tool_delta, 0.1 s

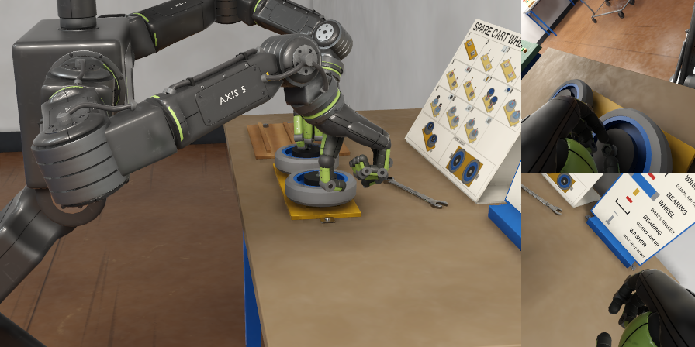R 124 389 1110, -1 100 0, 93 0 36, 13, tips 18 27 107, 17 67 107, 7 43 74, -10 40 66, -22 39 59. L 83 461 1573, -1 100 1, 36 0 93, 8, tips 18 -30 107, 18 -63 108, 6 -43 73, -10 -40 62, -22 -40 56. Base. Camera 508, -1 31 95, 100 2 0

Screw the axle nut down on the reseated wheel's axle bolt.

R500500500500500500501t499500499i500500500m500500500r500500500l500500500 L501501499501499448501t500500500i500500500m500500501r500500502l501500501 B500500500
